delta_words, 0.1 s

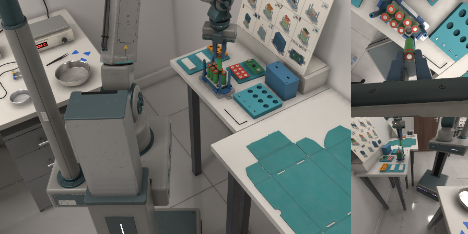R 99 922 1234, 0 100 0, 96 0 -27, 17. Base. Camera 1899, -4 70 71, 100 6 0

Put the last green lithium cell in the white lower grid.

R left 1 down 20 tipaway 0 close 17 B500500500
